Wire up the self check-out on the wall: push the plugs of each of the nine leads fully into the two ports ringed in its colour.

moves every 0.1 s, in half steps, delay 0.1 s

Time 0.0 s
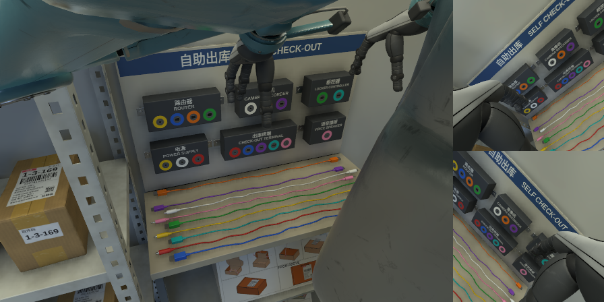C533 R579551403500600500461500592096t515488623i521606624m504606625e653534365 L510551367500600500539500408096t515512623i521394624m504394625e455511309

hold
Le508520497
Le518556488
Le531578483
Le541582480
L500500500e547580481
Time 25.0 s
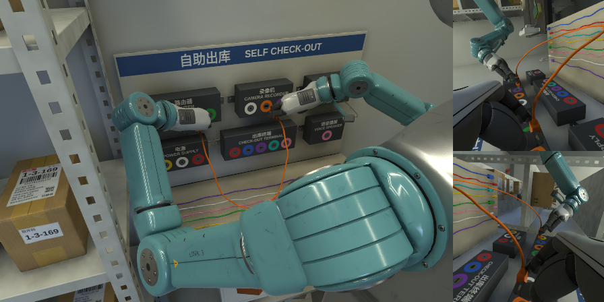C533 R533587434458561567412492453004t515534624i515560626m507545563e638588410 L479587418496558581401509489005t515467625i516441625m507455563e477600326

R489492532494492498500 L491492527497510507500
R490494535494494498500 L490494528
R492498525 L493498521
R495498513 L497500512
R497500507 L497498507t502489497i501508498
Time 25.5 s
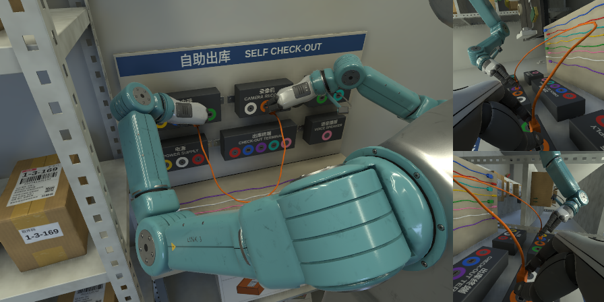C533 R530586441457564564414491450004t515534624i515560626m507545563e635584412 L477586423498559581400506493005t515467625i516441625m507455563e475595332

R498500506 L497500507
R498500506
L500500504
R500502506t500511497i502489497 L498500504
Rt500513496i502487496 L498502506
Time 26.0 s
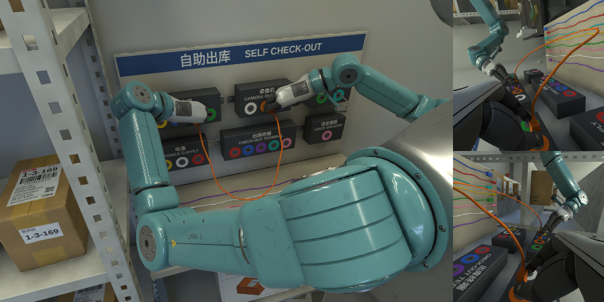C533 R530586442457564564414492450004t516534624i516560626m507545563e635583412 L477586425498559581400506493004t515467625i516440626m507455563e475594333

R500502506t500515495i502485495 Lt500490497i501510497
Rt500517494i502484494 Lt501488496i502512496
Rt501519493i503482493 Lt501486495i502514495
Rt501520493i504480493 Lt501484494i503516494
Lt501482494i503517494
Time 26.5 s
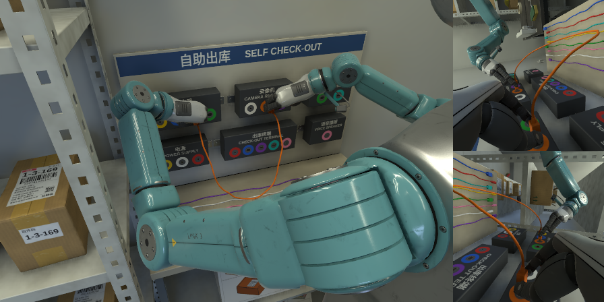C533 R530586442456564564414491450003t516534624i516560625m507545563e635583412 L477586425498559581400506493004t516466624i516440626m507455563e475594333

Lt501480493i503519493
Ri501480492
hold
hold
hold
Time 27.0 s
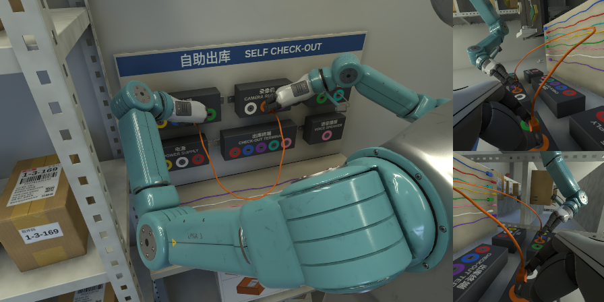C533 R530586442457564564414492450003t515534624i516559626m507545563e635583412 L477586425498559581400506493003t515466624i516441626m507455563e475594333

hold
hold
hold
R497502507
R498504510
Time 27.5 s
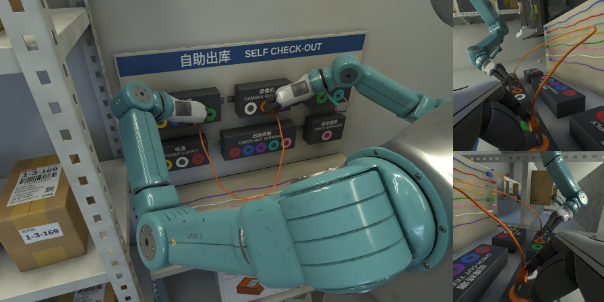C533 R530586442457564564414492450003t515534624i516559626m507545563e635583412 L477586425498559581400506493003t515466624i516441626m507455563e475594333

hold
hold
R498502510
Rt502521492 Lt501480492i504520492
Rt503531485i506470485 L500502504t503470486i506530485
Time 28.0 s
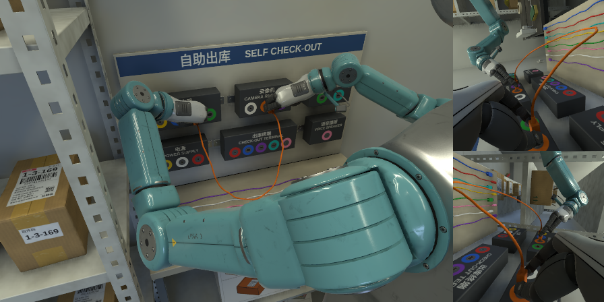C533 R530586442456564563414491450003t515534624i516560626m507545563e635583412 L477586425498559581400506493003t515466624i516441626m507455563e475594333

Rt504535483i507467482 L500502506501500498500t502471487i505528486
R497502512500500504500i507466482 L500502506502500496500t502473489i504527488
R499504513500500506500 L499502508500500494500t503470486i505530485
R498504514500500506500 L498502510500500494500t504467484i506533483
R496504516 L496502514t504466483i507533482
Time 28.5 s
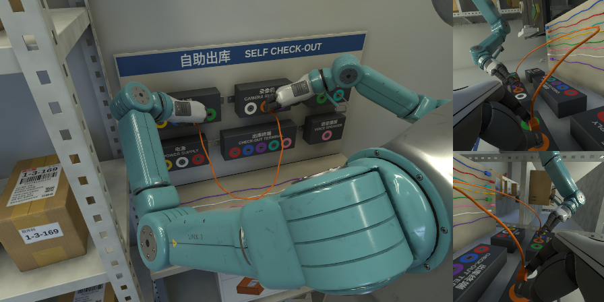C533 R530586443455563563414489449002t516535624i516559626m507545563e635584412 L477586425499559581401509493003t515465624i516441625m507455563e476594333

R496504520500500500500 L496504514500502500500
R495504522502500496500 L496504516498502504500t503467484
R494504524502502494500 L494504519500500506500
R495504522502502494500 L494504519500500506500
R496504524 L494504519
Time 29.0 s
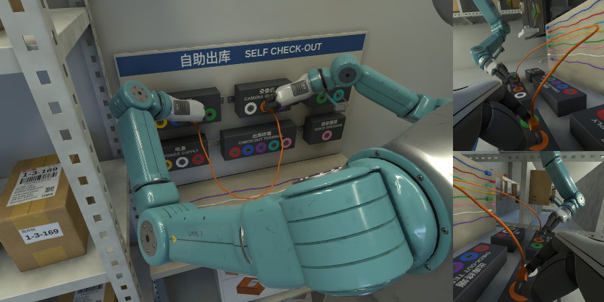C533 R530586444456564563414491449002t516535624i516560626m507545563e634583413 L476586426499559581400507493002t515465624i516441626m507455563e476593334

R494506526 L495504522
R495506528 L494504524501498498500
R496506531499500502500 L491506527
R497508533 L490506528t503468484i507534481
R496508535 L490506528
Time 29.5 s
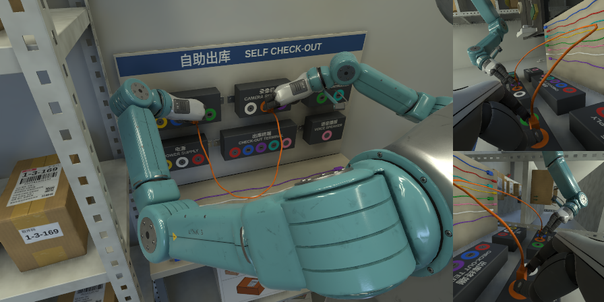C533 R530586445456564563415491449001t518536623i516560626m507545563e634582413 L475586428498559581400506493001t517464623i516440626m507455563e476592336

R496508535 L490506524
R494510534t501531485i507464481 L491506527
hold
R493510532502504501500
hold
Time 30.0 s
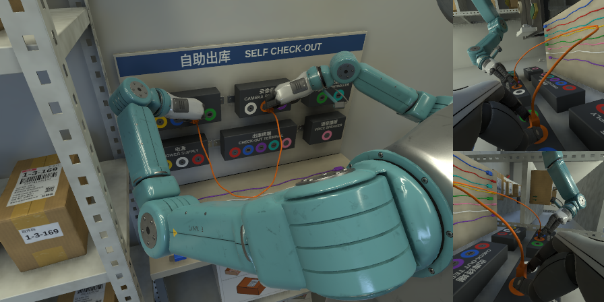C533 R530585446455564563415491448000t521538623i516562626m507545563e634582413 L475586429498559581400506494000t519462622i516438626m507455563e476591337

hold
hold
R497506516t499523490i505471487
R500502504t499508497i501490497
R498502504t500499500i500501500
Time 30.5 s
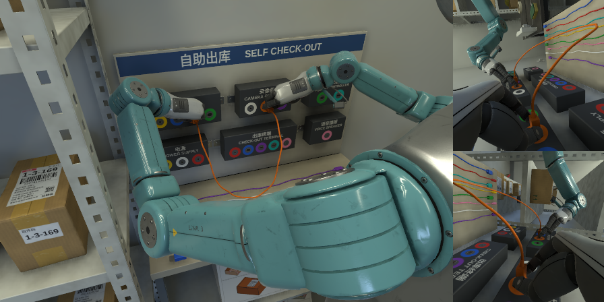C533 R530585445456564564414492449000t521538623i516562626m507545563e634582413 L475586429499559581400506494000t520461622i516438626m507455563e475591337

Ri500501500 Lt500472487i507537481
R498502506t500499500i500501500
R498504504t500498500i500501500
R500504496493508495500t499495500i500504499m500500502
R501504487489516489500t496493501i500503499
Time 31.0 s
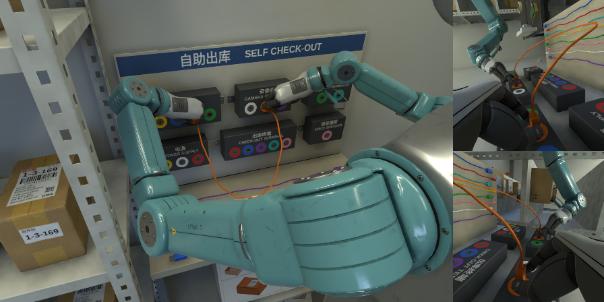C533 R530585445457564564414492450005t521535623i515565626m507545563e634582413 L474586429499559581400506494000t521461622i516438626m507455563e475591337

R500504478488520486500t495494501i499501499m500499507
R502506475487520486500m500500506
R500504478487520486500t497498500i500499500m500499507
R500504485488520486500m500499505
R499504493
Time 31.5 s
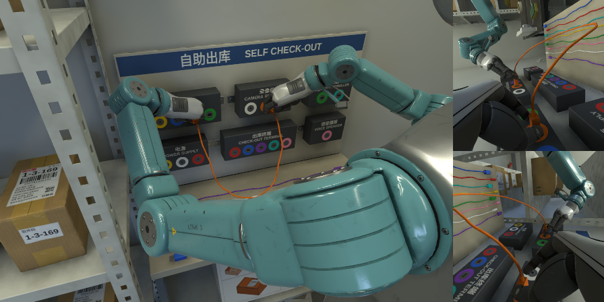C533 R531586438476574562406498467012t516528624i515567625m507544571e627580413 L474586429499559581400506494000t521461622i516438626m507455563e475591337

R499504502497504497500
Rm500500501
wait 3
R498504506
R496506509
hold
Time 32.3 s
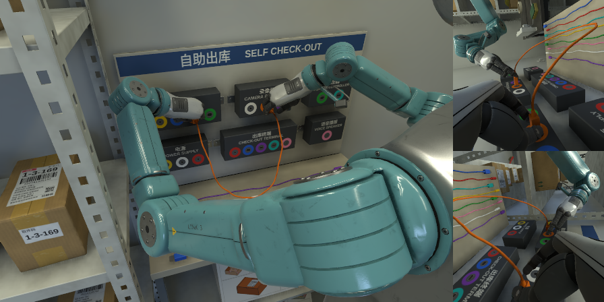C533 R531586437481576562404500470012t516528624i515566626m507543574e627579413 L474586429499559581400506494000t521461622i516438626m507455563e475591337

hold
hold
R500504504t500503501i500495500
R500504504498500499500
Rt499504500i500494500
Rt500506500i501494500
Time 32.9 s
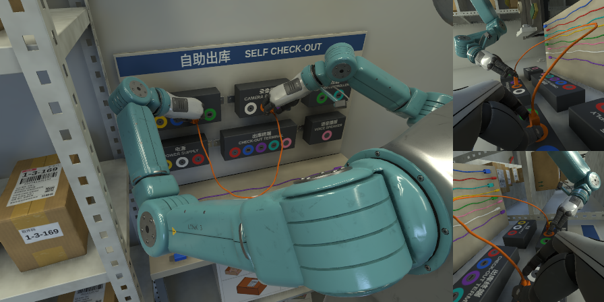C533 R531587438481577561404500470008t516530625i515562626m507543574e627579413 L474586429499559581400506494000t521461622i516438626m507455563e475591337

Ri501494500
Rt500505500i501494500
Rt500505500i501494500
R499504508t500505500i501494500
R496502514t500502499i500497499
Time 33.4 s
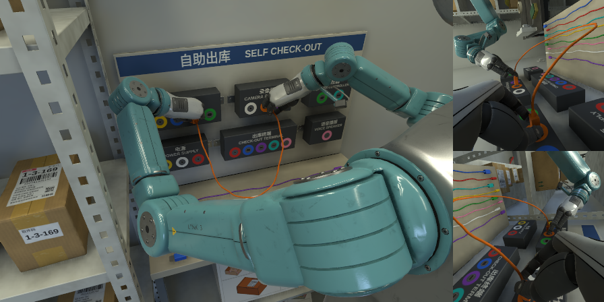C533 R531586438481577561404500470000t515537625i517555626m507543574e627579413 L474586429499559581400506494000t521461622i516438626m507455563e475591337

R497502518t500510497i501488496m500500499
R497504523t501519493i503481492m500500497
R500508526t501526491i504477490
R499508528t501527490i504478490m500500497
R496510529m500500497
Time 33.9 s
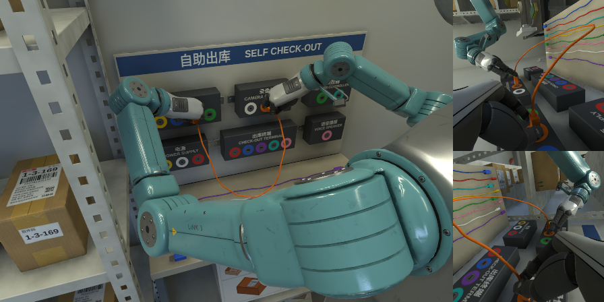C533 R531587439480577561405500470000t517535625i517549625m507543571e626579413 L474586429498559581400506494000t520461622i516438626m507455563e475591337

R496508531t501528490i504478490m500500497
R495504533m500500497
R497504538
R500504541t500528489m500500497
R502504542
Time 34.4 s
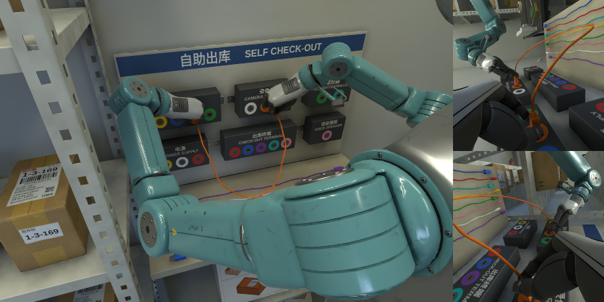C533 R530587439480578560405500469000t518535626i517548625m507543567e626579413 L475586429498559581400506493000t520461622i516438626m507455563e476591337

L495508522
Rm500501498
R500506541
R501506539
R501504524t499520493i502488494m500500502
R500504511t498504497i500504499m500500506
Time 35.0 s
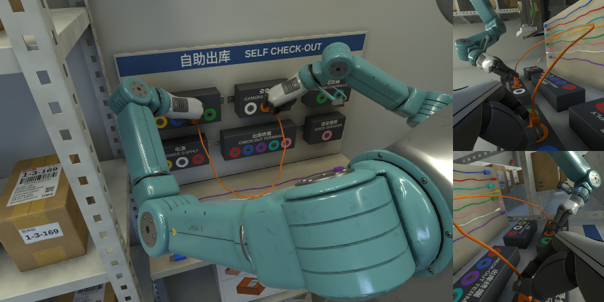C533 R530587439480577560405500469000t518536626i517549625m507544564e626579413 L474586429499559581400506494000t521461622i516438626m507455563e476591337

R499506508t497493498i498515500
R498506510t497491499i498516500m499500506
Rt497489500i498517501m499500505
Rt499494500i498512500m500499504
R498500510t500499500i500503500m500500502
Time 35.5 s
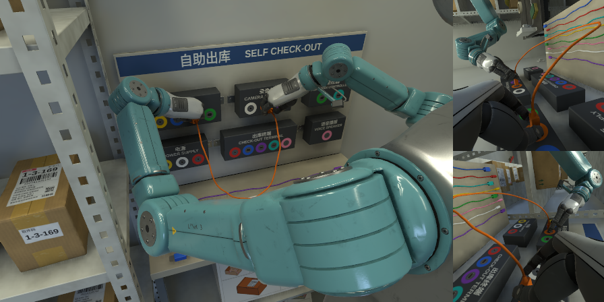C533 R530587440481577561404500470014t515527624i515569625m506544573e626579413 L474586429499559581400506494000t521461622i516438626m507455563e475591337

R497498512i500498500m500500501
R497500512i500496501
hold
Ri500498500
hold
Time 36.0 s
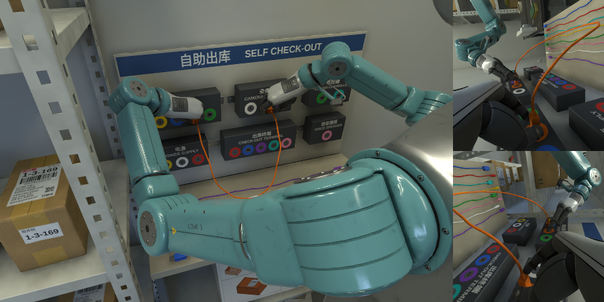C533 R530587441481577561404500470012t515528624i515566625m506544574e625579414 L474586429499559581400506494000t521461622i516438626m507455563e475591337

Rt500502500i500496500
R497504507t500504500i500495500
R494506508i500495500
R494504508t500504500i501494500
R497504507t500504500i501494500
Rt500501500i500499500
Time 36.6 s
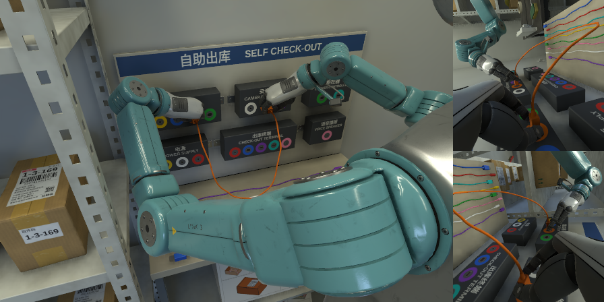C533 R530587441481577561404500470005t515532624i516560626m506544574e625579414 L474586429499559581400506494000t521461622i516438626m507455563e475591337

Rt500506498i501493497m500500499
Rt501513495i502486494m500500497
Rt502519493i504481492
Ri503482493m500500497
Rm500500497
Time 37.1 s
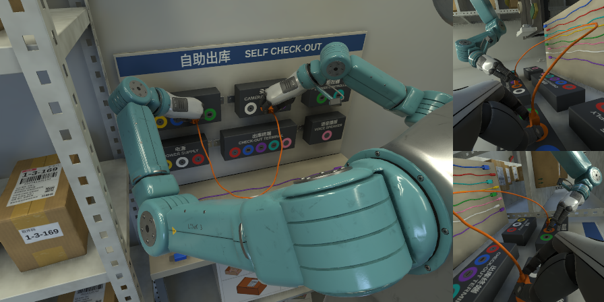C533 R530587441481577561404500470003t516533624i518558625m506544571e625579414 L474586429499559581400506494000t521461622i516438626m507455563e475591337

Rm500500497
Rm500500497
hold
Rt503525490i505476489m500500497
R499502508t505538480i508463478m500500497
Rt506542476i509460473m500500497
R499502513t506543476i509459473m500500497
